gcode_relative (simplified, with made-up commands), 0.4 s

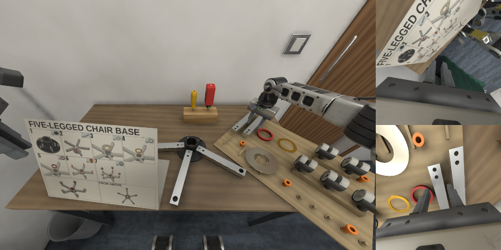R 567 -335 77, 0 1 -100, 74 68 1, 43. L 269 360 300, 0 -1 -100, -89 -46 0, 14. Base. Head 0 46. Camera 120 0 529, 69 0 -72, 0 -100 0

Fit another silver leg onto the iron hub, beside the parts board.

T1 G91 G1 X1.1 Y0.5 Z-17.8 A-0.5 B0.5 C0.5 S37.5
